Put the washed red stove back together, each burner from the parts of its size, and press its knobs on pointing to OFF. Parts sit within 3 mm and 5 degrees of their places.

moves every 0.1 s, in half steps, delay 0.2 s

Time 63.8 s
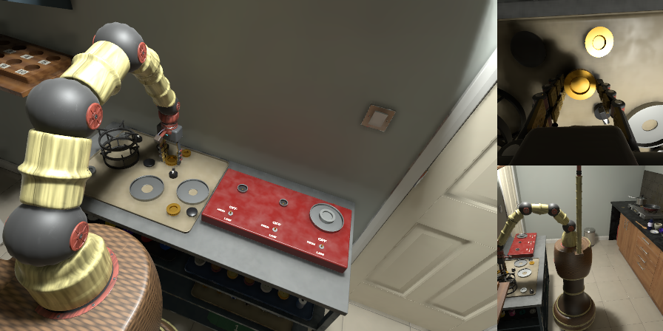C543 R447721486500600500595500468058e438573416

R503478496
R507456496
R522428491
R543416478
R572424466
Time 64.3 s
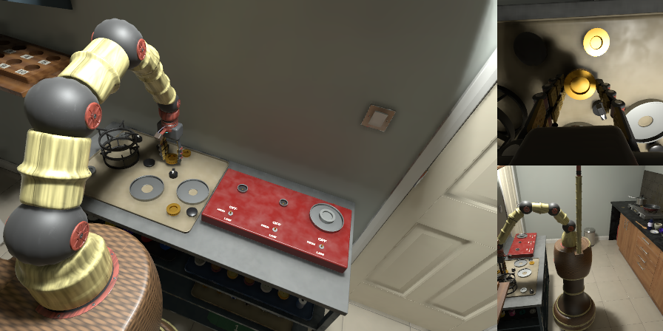C543 R448716486500600500595500468058e438570415

R593440458
R605462451
R608472452
R609482450
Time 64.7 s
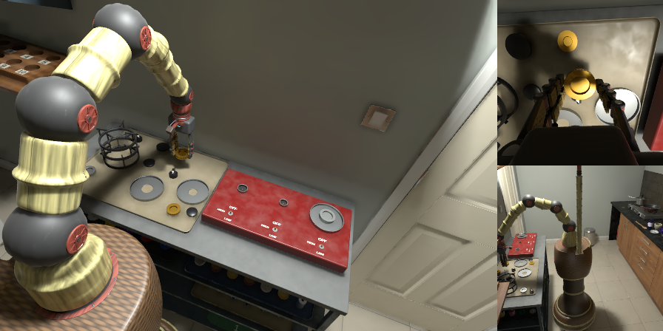C543 R463703479499600500595501468058e445560407

R609484450
R610486447
R611488449
R611488449
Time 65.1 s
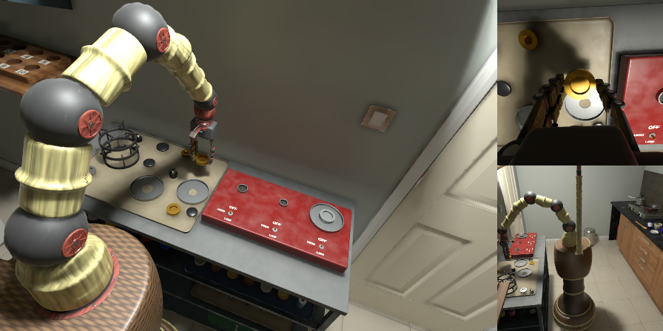C543 R485700470499600500595501468058e455557400

R609488450
R609488450
R609488450
R609488450
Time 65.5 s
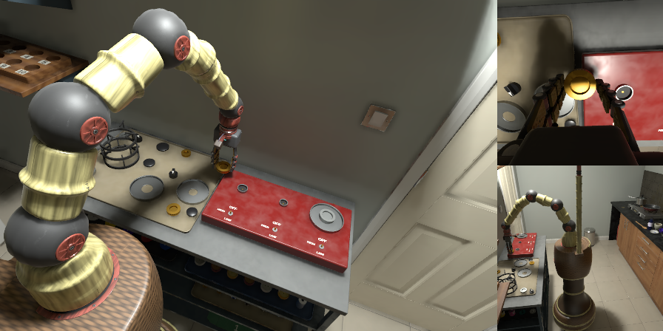C543 R508698460499600500595501468058e467556395

R607486450
R606486449498500496500
R607486450
R605486451
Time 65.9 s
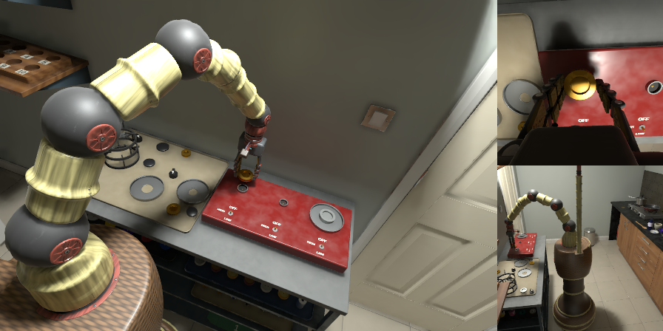C543 R530697450499600500595501468058e478558389

R605488451
R604488450
R606486449
R604486450
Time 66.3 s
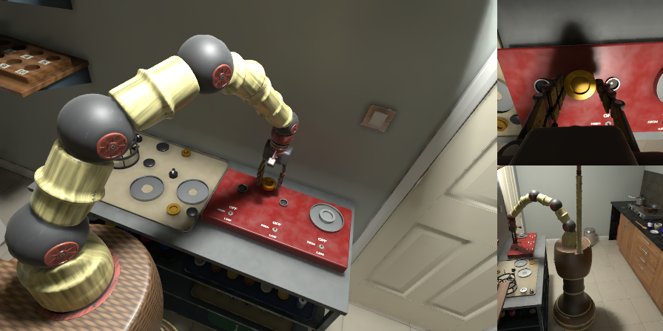C543 R552696440499600500595501468058e489561384

R604486450
R604488450
R607488450
R606490449
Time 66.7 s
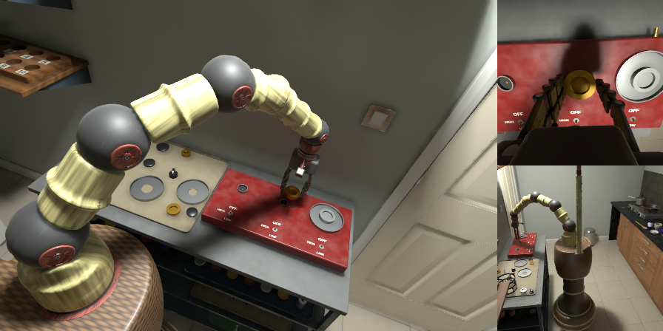C543 R575694430499600500595501468058e500567379

R604492450
R596496454
R583502460
R555510472
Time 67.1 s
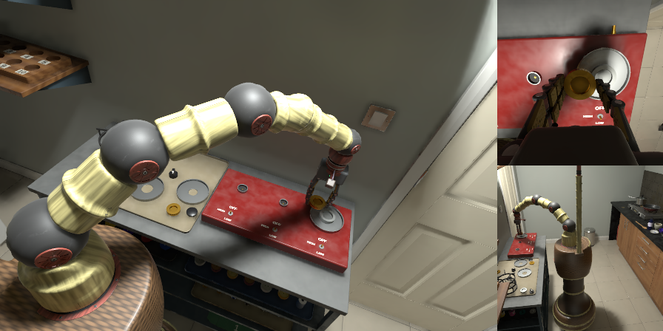C543 R597693420499600500595501468058e512577374

R528516484
R504510496
R497500499
hold
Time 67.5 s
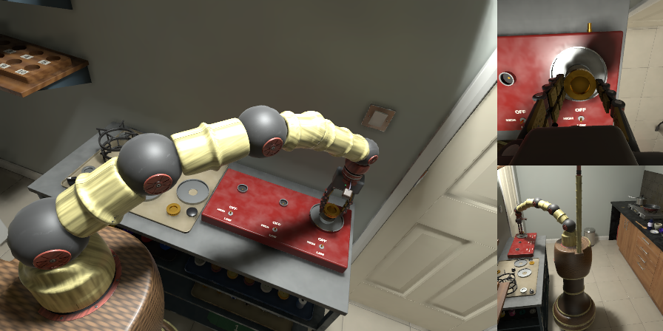C543 R608697415499600500595500468058e519587372

hold
hold
hold
R496494500
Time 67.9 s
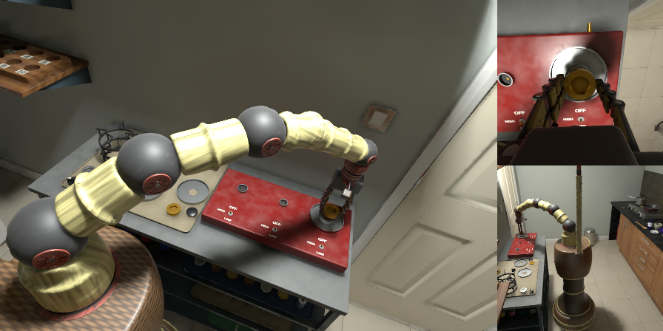C543 R607697415500600500595500468058e519588372

R494492501
hold
R495494498
hold
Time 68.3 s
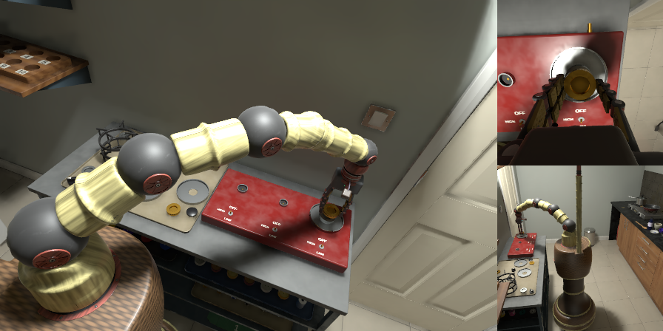C543 R607697415500600500595500468058e519587372

hold
R496504497
R495516498
R495520498
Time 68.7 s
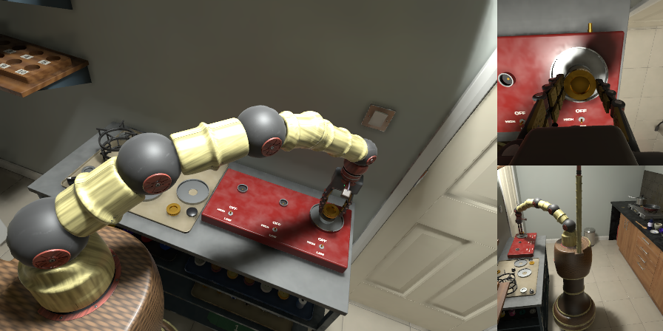C543 R607697415500600500595500468058e519587372

R497514499
R497508499
R495508498
hold
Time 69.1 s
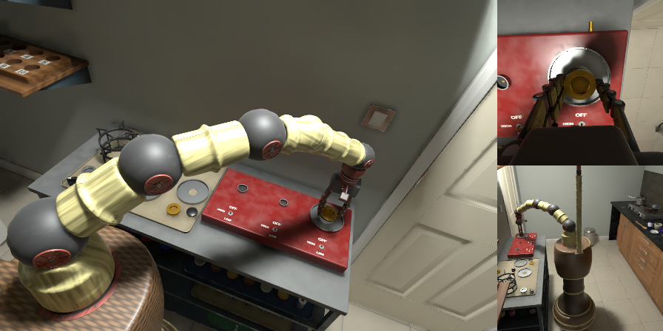C543 R607701415500600500595500468058e520590372

hold
hold
R496498497500500500513
hold
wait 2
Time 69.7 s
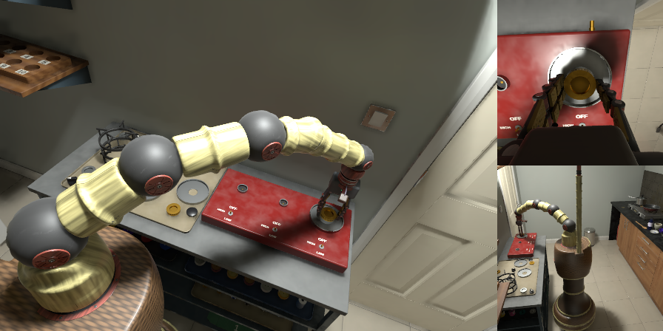C543 R607703415500600500595500468058e520591372

hold
R497494499
R497484499
R497468499
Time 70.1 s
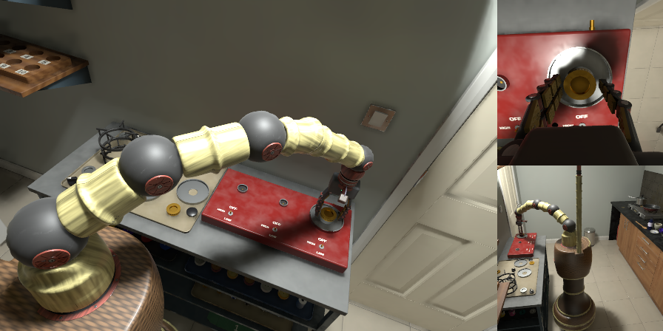C543 R607703415500600500595500468071e520591372

R487444505
R466428513
R440434528
R414460543
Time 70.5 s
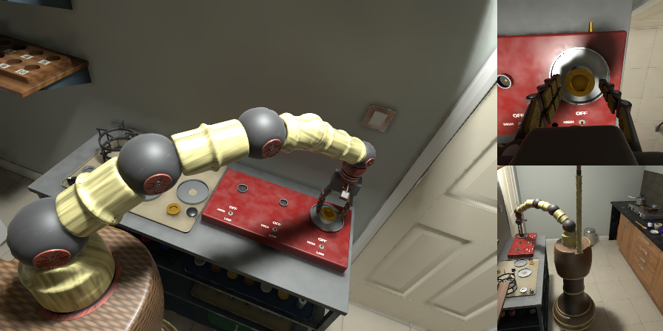C543 R606698416500600500595500468071e519587372

R398490551
R394504556
R396508555
R395508553
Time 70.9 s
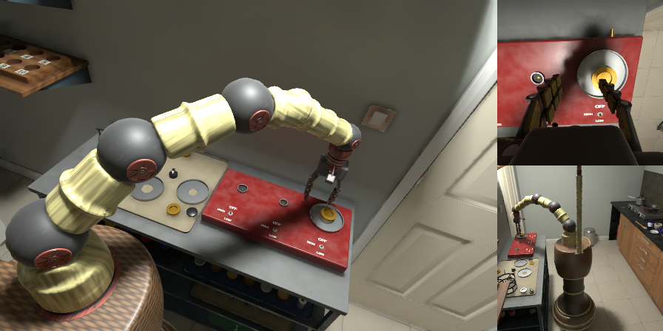C543 R591689424500600500595500468071e509574375

R395506553
R393506554
R393506554
R395508553
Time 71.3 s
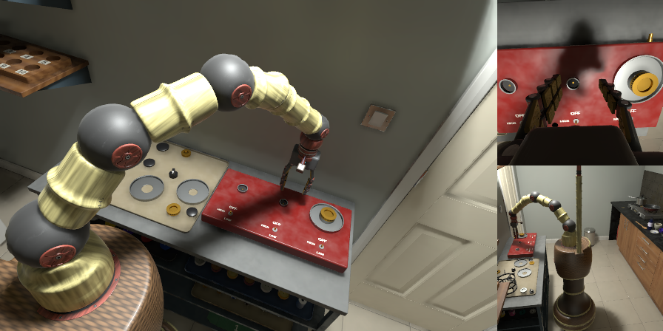C543 R570692435501600500595499468071e498566381

R395508553
R395508553
R396508555
R393508554
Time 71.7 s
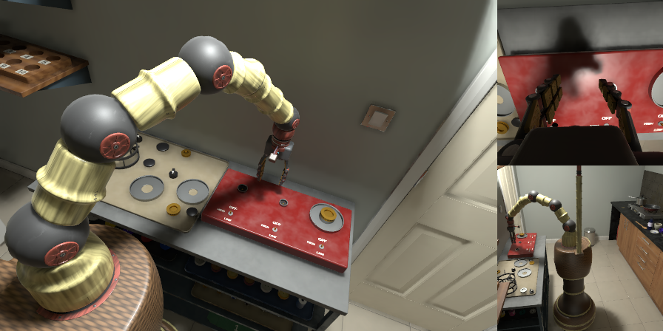C543 R549694446500600499595499468071e488562387

R394508556503500501500
R395508553
R395508553
R396506555
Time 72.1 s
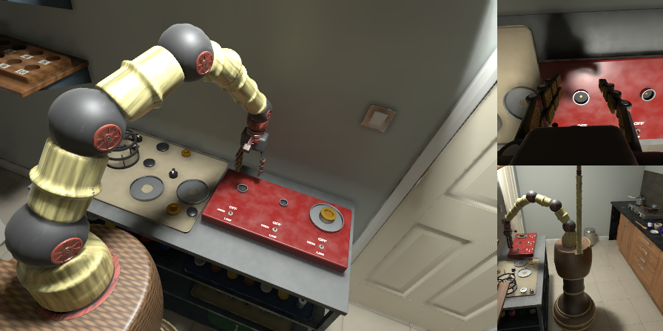C543 R527697458501600500595499468071e477560393

R393508554
R393508554
R395508553
R396508555
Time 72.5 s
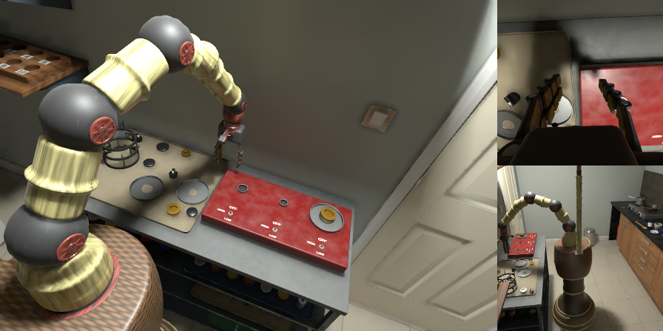C543 R506699469501600500595499468071e467560399

R395508553
R396508555
R397508554
R397508554
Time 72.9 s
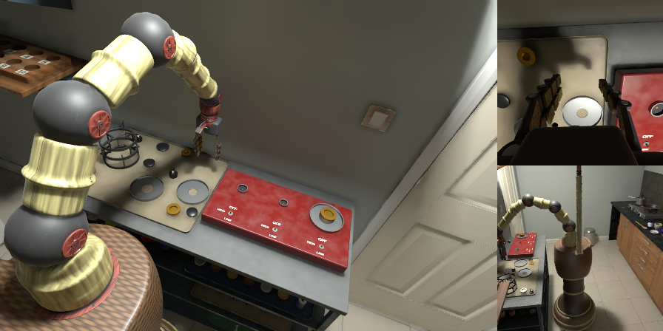C543 R485701480501600500595499468071e456562406

R396508552
R398510551
R398510551
R398510551
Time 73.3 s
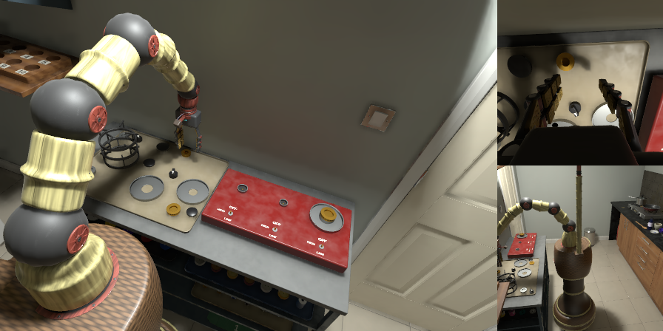C543 R463704492501600500595499468071e445566413

R402514550
R411518545
R432520534
R457520522
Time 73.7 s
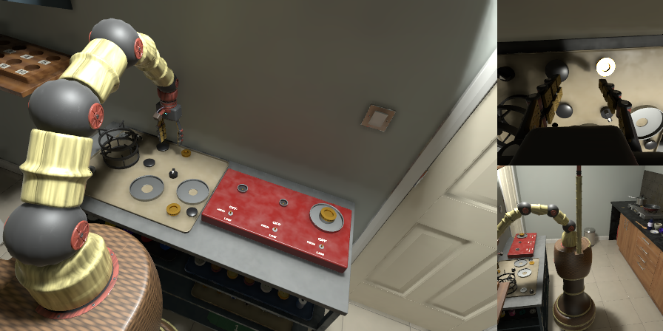C543 R442707503501600500595499468071e434573419

R482516509
hold
hold
R503496496501500502500
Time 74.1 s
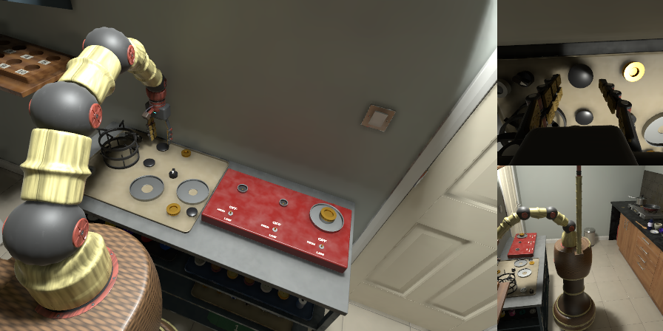C543 R432712508501600499595499468071e429579423

hold
hold
R504508498
R505520497
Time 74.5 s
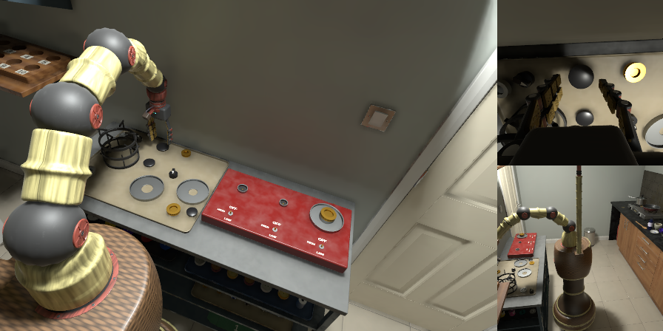C543 R432712509500600500595500468071e429579423

R505534497
R504536498
R501528497
R501518497500500500476
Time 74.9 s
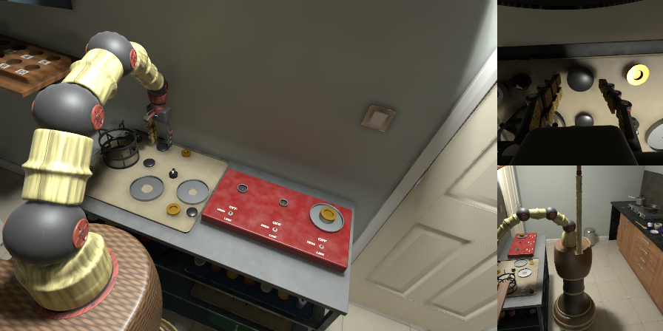C543 R433716509500600500595500468071e430582425

R501508497
hold
hold
hold
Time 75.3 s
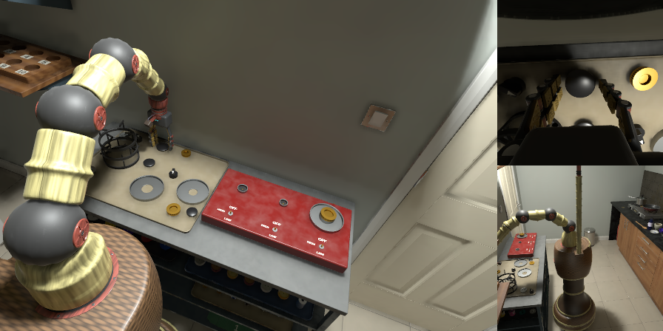C543 R433721509500600499595499468071e430586426

hold
hold
hold
hold
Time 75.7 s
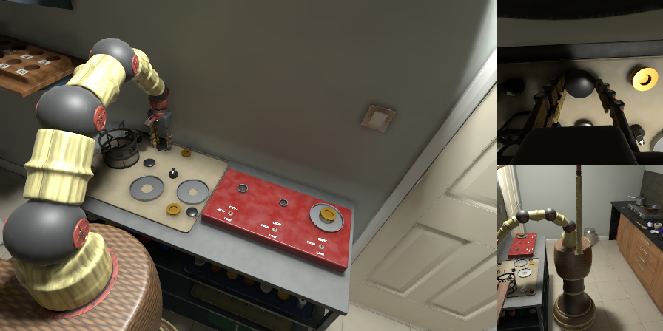C543 R433721509500600500595500468056e430586426

hold
hold
R503498496
R504498496
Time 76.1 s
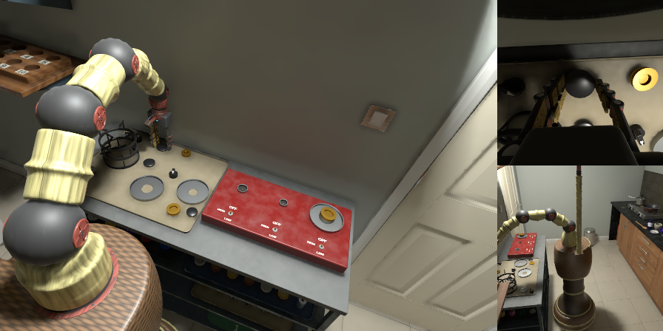C543 R433721509500600500595500468056e430586426

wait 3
R504480494
R509460491
R531442482
R559442466
R586452452
